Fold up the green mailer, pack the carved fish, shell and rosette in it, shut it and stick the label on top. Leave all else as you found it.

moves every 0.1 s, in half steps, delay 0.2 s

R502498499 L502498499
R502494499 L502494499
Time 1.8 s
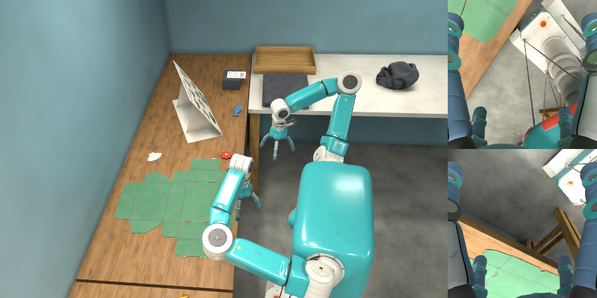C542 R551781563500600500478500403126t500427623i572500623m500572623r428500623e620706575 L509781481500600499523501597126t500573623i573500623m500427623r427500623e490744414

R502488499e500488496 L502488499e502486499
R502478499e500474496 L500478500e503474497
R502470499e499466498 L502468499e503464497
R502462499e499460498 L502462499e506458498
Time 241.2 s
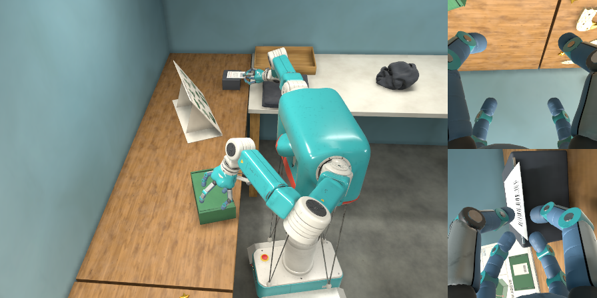C542 R519798747416528547482568429026t500481623i520500623m500520623r481500623e559729673 L486731450459591494563524426090t500552624i551500623m500449623r448500623e550690394

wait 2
Rt500506500i495500500m500496500r505500500
hold
Rt500506500m500495500r505500500
Rt500506500i495500500m500495500r506500500
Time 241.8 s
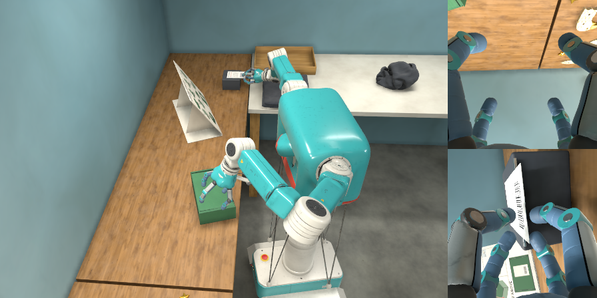C542 R519798747416528547482568429019t500485624i517500623m500517623r483500623e559729673 L486731450459591494563524427090t500552624i551500623m500449623r448500623e550690394

Rt500506500i495500500m500495500r506500500
Rt500506500i495500500m500495500r506500500
Rt500506500i495500500m500495500r506500500
Rt500506500i495500500m500495500r506500500
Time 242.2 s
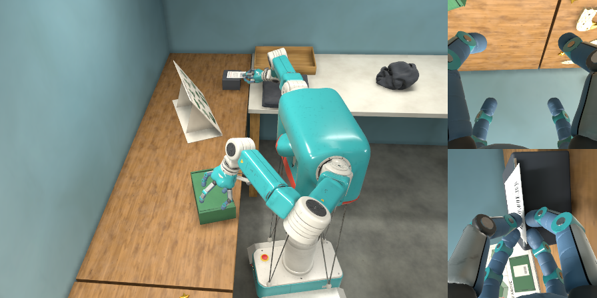C542 R519798747416528547482568429007t500492624i512500623m500512623r489500624e559729673 L486731450459591494563524426090t500552624i551500623m500449623r448500623e550690394

R500498500t500501499i494500500m500495500r507500499
Rt500502498i498500499m500497499r505500498
Rt500510494i489500493m500490494r512500492
Rt500516491i481500487m500482487r521500486
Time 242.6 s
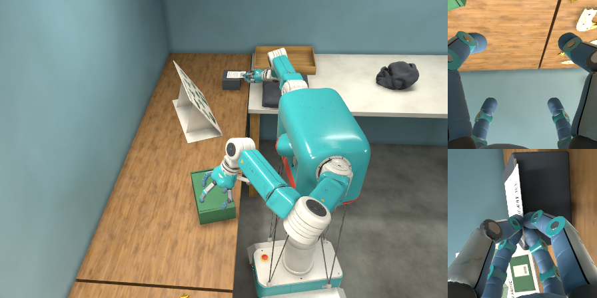C542 R519798747416528547482568429003t500493624i509500624m500509624r492500625e559729673 L486731450459591494563524427090t500552624i551500623m500449623r448500623e550690394

Rt500520488i476500483m500477483r526500481
hold
R508496499i478500484m500479485
R517492499
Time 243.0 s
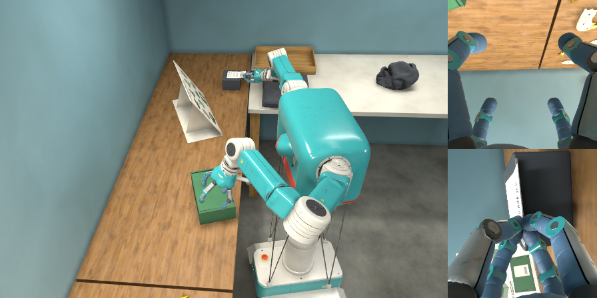C542 R519798747416527547482568429000t500495624i507500623m500507622r493500624e559729673 L486731450459591494563524426090t500552624i551500623m500449623r448500623e550690394

R525482498
R531466496
R514448498
R494432500
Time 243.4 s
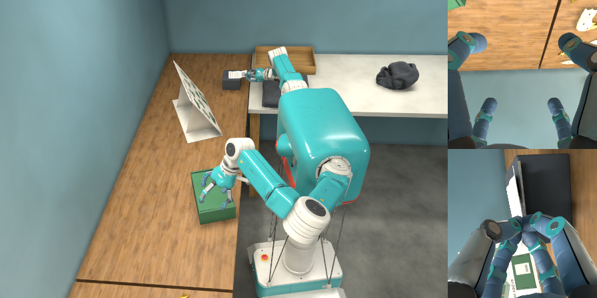C542 R523794746416527547482568429000t500495624i507500622m500506622r494500623e560725674 L486731450459591494563524427090t500552624i551500623m500449623r448500623e550690394

R475422497503498501500
R463420494506498504500
R454426489510498504500t500519487i479500485m500480486
R446434484515498505500
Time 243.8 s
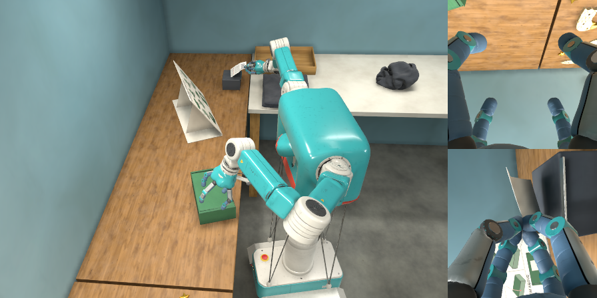C542 R518779746416525547482569430000t500495624i507500622m500506622r494500623e561711672 L486731450459591494563524427090t500552624i551500623m500449623r448500623e550690394

R442436481516498506500
R444436480516496508500
R444438480516496508500
R442438481516498506500
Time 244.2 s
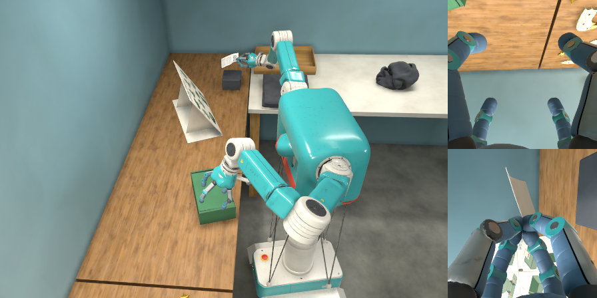C542 R506764742414516548480576438000t500495624i507500622m500506622r494500623e562701669 L486732450459591494563524427090t500552624i551500623m500449623r448500623e550690394

R442438481518498506500
R444438480518496508500e510484494
R444438480516496508500e513488495
R442438481516498506500t500520486i480500486m500481487
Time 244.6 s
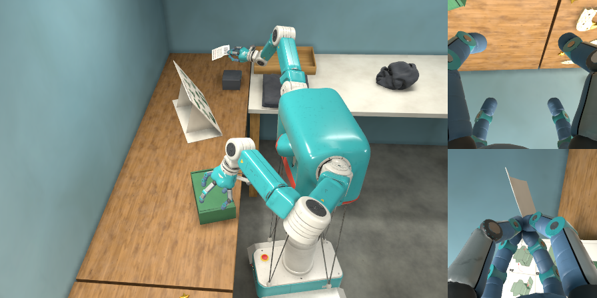C542 R493751737412505547477582448000t500495624i507500622m500506622r494500623e564696667 L486732450459591494563524427090t500552624i551500623m500449623r448500623e550690394

R443438478516498506500
R445440477516498506500
R451450466511498506500
R461466449505496502500
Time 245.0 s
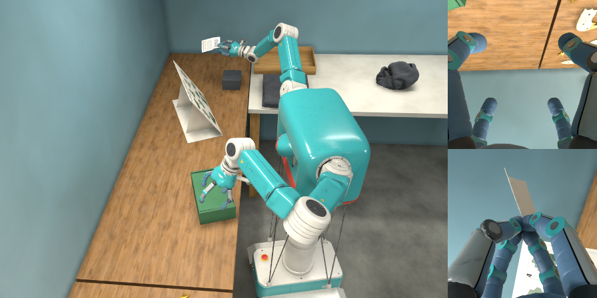C542 R480737732411495546473587458000t500495624i507500622m500506622r494500623e565694666 L486731450459591494563524427090t500552624i551500623m500449623r448500623e550691394

R472480432500496500500
R476488421497498497500
R479494418494498496500
R481496417494496496500
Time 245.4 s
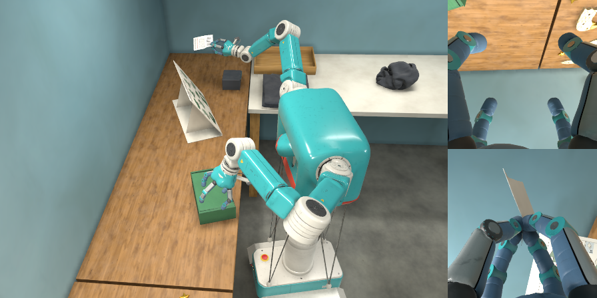C542 R472732718410494544474587459000t500495624i507500622m500506622r494500623e568689664 L486731450459591494563524427090t500552624i551500623m500449623r448500623e550691394

R481496417494496496500
R480494415494498496500
R480494415495498498500
R480496415495496498500
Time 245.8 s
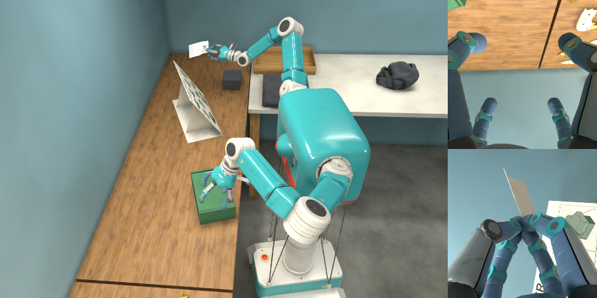C542 R468732699410499543478586454000t500495624i507500622m500506622r494500623e570686662 L486731450459591494563524427090t500552624i551500623m500449623r448500623e550691394

R481496417494496496500t500521485i480499487
R481494417494498496500
R480494415492498497500
R478494416492496497500
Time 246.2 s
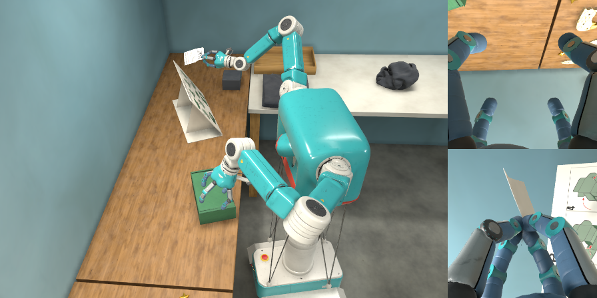C542 R463731680409503541481585450000t500495624i507500622m500506622r494500623e569685661 L486731450459591494563524426090t500552624i551500623m500449623r448500623e550691394

R479494418495496498500
R481496417495496498500
R481494417494498496500
R480494415494498496500
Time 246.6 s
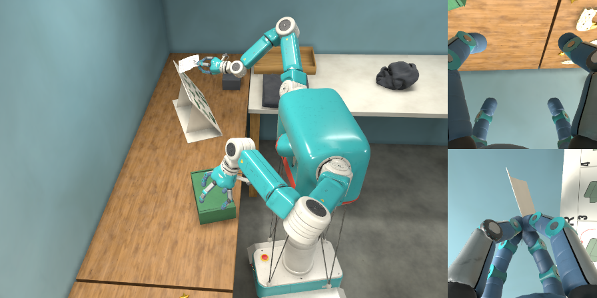C542 R458731662408508538484582446000t500495624i507500622m500506622r494500623e565688663 L486731450459591494563524426090t500552624i551500623m500449623r448500623e550691394

R480494415494496496500t500521484i480499487m500482488
R479494418495496498500
R481494417495498498500
R481494417494498496500
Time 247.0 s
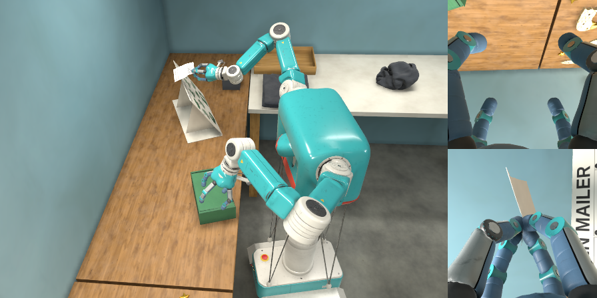C542 R454730643407512536488580442000t500495623i507500622m500506622r494500623e556698667 L486731450459591494563524427090t500552624i551500623m500449623r448500623e550691394

R480494415492498497500e421572498
R480494415493498499500e413566484
R480494415495496498500
R479496418494496496500
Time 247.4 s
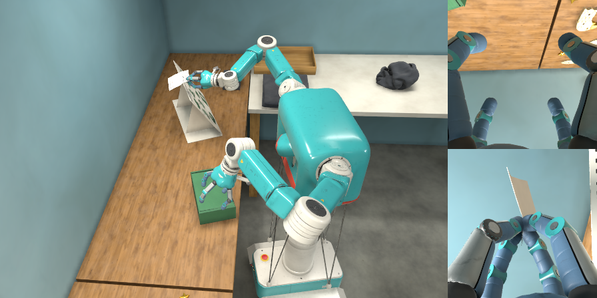C542 R449729624407516534490577438000t500495623i507500622m500506622r494500623e538714667 L486731450459591494563524427090t500552624i551500623m500449623r448500623e550690394

R481496417494498496500
R481494417495498498500
R490494420494498496500
R508494430492498490500
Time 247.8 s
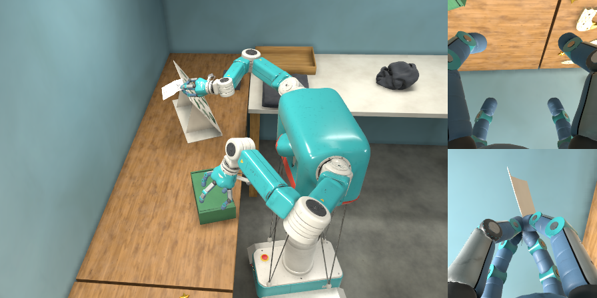C542 R444728606407520531494575434000t500495623i507500622m500506622r494500623e519725657 L486732450459591494563524427090t500552624i551500623m500449623r448500623e550690394

R532494441489498485500
R558494452490500480500
R556496468493500483500
R529498486496500491500
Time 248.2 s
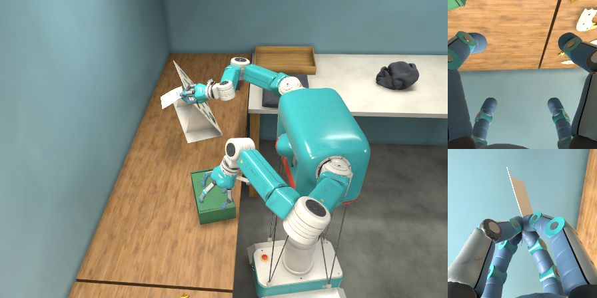C542 R451728592410532529502570429000t500495623i507500622m500506622r494500623e508727647 L486732450459591494563524426090t500552624i551500623m500449623r448500623e550690394

hold
hold
R501496502
Rt500522483i481499487m500483489
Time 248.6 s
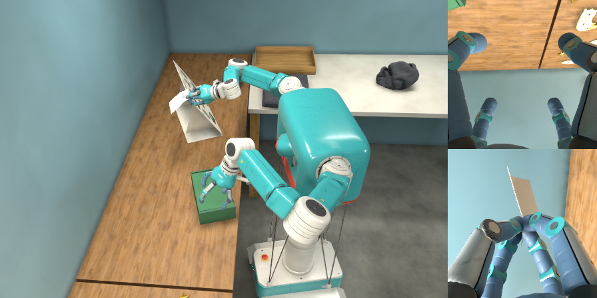C542 R454728590411536528505569428000t500495623i507500622m500506622r494500623e507727645 L486732450459591494563524426090t500552624i551500623m500449623r448500623e550690394

hold
R503496501
hold
hold
